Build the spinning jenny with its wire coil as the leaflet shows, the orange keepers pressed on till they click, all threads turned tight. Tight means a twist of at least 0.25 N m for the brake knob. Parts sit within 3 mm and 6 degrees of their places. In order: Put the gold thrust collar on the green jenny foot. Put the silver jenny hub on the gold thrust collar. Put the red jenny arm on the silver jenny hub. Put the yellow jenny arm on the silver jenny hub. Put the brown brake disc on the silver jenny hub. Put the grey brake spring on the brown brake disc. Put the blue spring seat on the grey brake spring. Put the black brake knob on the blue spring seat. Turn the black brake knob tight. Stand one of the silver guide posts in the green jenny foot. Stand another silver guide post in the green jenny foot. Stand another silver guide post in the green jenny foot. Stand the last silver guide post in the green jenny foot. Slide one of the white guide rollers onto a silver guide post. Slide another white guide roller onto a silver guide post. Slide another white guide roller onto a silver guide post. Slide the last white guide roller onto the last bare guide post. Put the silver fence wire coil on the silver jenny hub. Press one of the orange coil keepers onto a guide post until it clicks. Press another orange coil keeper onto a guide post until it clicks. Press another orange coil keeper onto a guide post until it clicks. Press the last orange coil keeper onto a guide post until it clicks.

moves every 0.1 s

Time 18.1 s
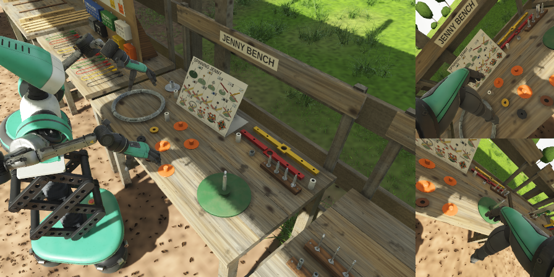C542 R437713450501600500592499540096t515488623i521606624m504606625r487607622l472604602e343662395 L425689547500600499408499460096t515512623i521394624m504394625r487393622l472396602e353666604

hold
hold
R501500499501500500500
R503500498503501500500e502509496
R505500497505502500500e503516492
R507500496506502500500e505521490
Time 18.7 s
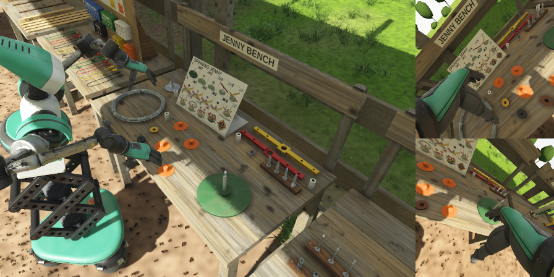C542 R438713449501600505592497538096t515488623i521606624m504606625r487607622l472604602e344666393 L425689547500600499408499460096t515512623i521394624m504394625r487393622l472396602e353666604

R510501496507502500500e508525490
R512503498508501500500e512530490
R513505501509501501500e516532491
R515505505508500502500e521534492
R517505509508499502500e525535494
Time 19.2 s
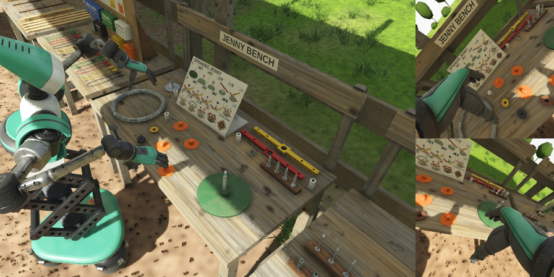C542 R445715450499598519593494536096t515488623i521606624m504606625r487607622l472604602e350680388 L425689547500600499408499460096t515512623i521394624m504394625r487393622l472396602e353666604

R519505514507498502500e531533498
R520504519505497502500e535530502
R521502523503496502500e538523506
R521499527501495501500e540517509
R520496528498495500500e539509511
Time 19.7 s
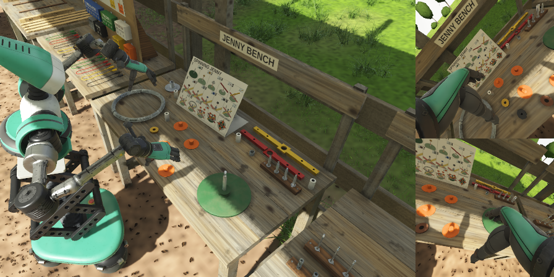C542 R455716461494596526591494542096t515488623i521606624m504606625r487607622l472604602e368694390 L425689547500600499408499460096t515512623i521394624m504394625r487393622l472396602e353666604

R518492528496495499500e538502514
R517489526494495499500
R516486524493496498500
R515484521492497497500
R513483516491499496500
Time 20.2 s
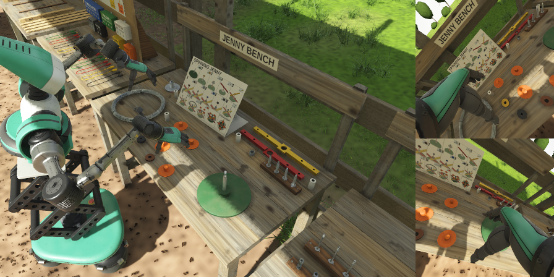C542 R463711472495599516587497548096t515488623i521606624m504606625r487607622l472604602e386693398 L425689547500600499408499460096t515512623i521394624m504394625r487393622l472396602e353666604

R512482512491500496500
R510483508492500496500
R507486506493500497500
R505488503495501497500
R503491502496501498500
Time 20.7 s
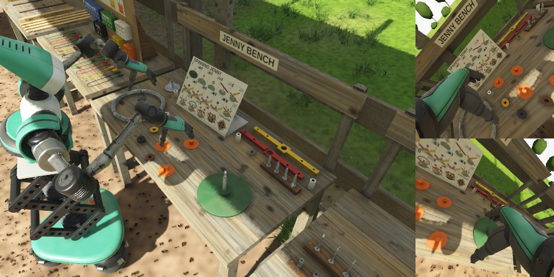C542 R468703475501600502588498548096t515488623i521606624m504606625r487607622l472604602e394690405 L425689547500600499408499460096t515512623i521394624m504394625r487393622l472396602e353666604

R502495500
hold
hold
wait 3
R499500501
hold
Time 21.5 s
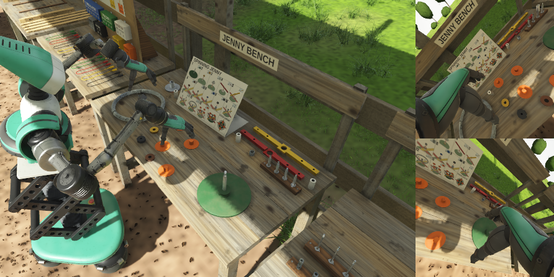C542 R468702476501600501588498548096t515488623i521606624m504606625r487607622l472604602e395690406 L425689547500600499408499460096t515512623i521394624m504394625r487393622l472396602e353666604

hold
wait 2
Li498500500m500512501r500507501l500501501
Li496500500m500543488r500533498l502518507
Li495500500m501558464r502561474l505549500
Lm502543455r502554453l507562474
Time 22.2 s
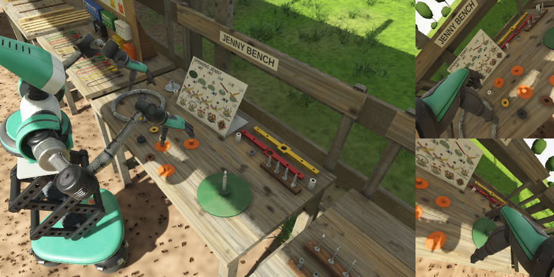C542 R468702476501600501588498548096t515488623i521606624m504606625r487607622l472604602e395690406 L425689547500600499408499460087t515512623i518395624m504425620r487417622l473407607e353666604

Li498500500m502519466r504529452l505542454
Lr502507473l503514462
Lm500502493r500501492l501500481
Lm500500495r500500495l501500493
Rm500499500 Lm500500497
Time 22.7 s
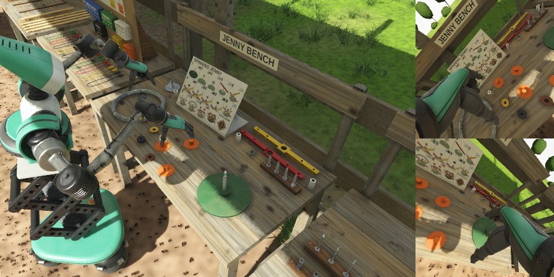C542 R468702476501600501588498548096t515488623i521606624m504606625r487607622l472604602e395690406 L425689547500600499408499460072t515512623i515395624m506457576r490460570l479461562e353666604

Ri498500500m500488501r500494501l500499500 Ll500500498
Ri496500500m500457488r500467498l502482507
Ri495500500m501442464r502439474l505451500
Rm502457455r502445453l507438474
Ri498500500m502481466r504471452l505457454
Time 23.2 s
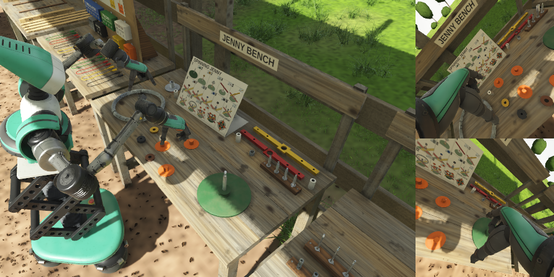C542 R468702476501600501588498548076t515488623i517605624m505553602r486555608l474567608e395690406 L425689547500600499408499460072t515512623i515394624m506456574r490460567l479461560e353666604

Rr502495472l503486462
Rm501498493r500499489l501500481
Rm500500495r500500495l501501493
R497502505501501500500t500505501i500495501m500500497 L498500506
R493508514502503500500t500510501i500490501 L494501518
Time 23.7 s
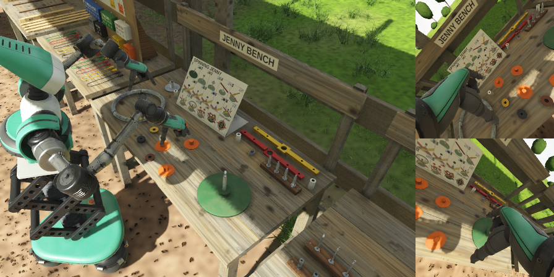C542 R468702476501600501588498547070t515489623i515604624m506544574r490540567l479539560e395690406 L425689548500600499408499460072t515512623i515394624m506456574r490460567l479461560e353666604

R487516526504505501500t500512501i500488501 L490502533500501500500
R483522536505507501500t500506500i500493500 L486503546
R479526542506509501500t500505500i500495500 L484504554500501500500
R479527544506509501500t500504501i500495501 L483504556500501500500e463512533
R478527544506509502500t500515501i500485501m500500498r500500498l500500498 L483504555
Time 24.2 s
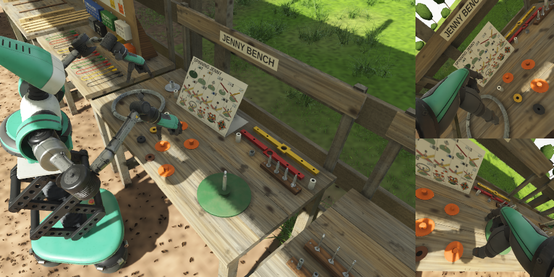C542 R460713494500600510593496536051t515502624i516590625m506543574r490540566l479539560e398692408 L418691570500600499408500462072t515512623i515394624m506456574r490460567l479461560e340672619

R479527544507509502500t500503500i500497500m500500499r500500499l500500499 L483504555501501500500
R478528544507510502500t500508500i500492500m500500498r500500499l500500499 L483504555
R479528544507510501500t500494499i500508499m500500501r500500501l500500501e517503520 L483504555500501500500
R479527544506509501500 L483504555500502500500
R479527543506509501500 L483504555e462513513
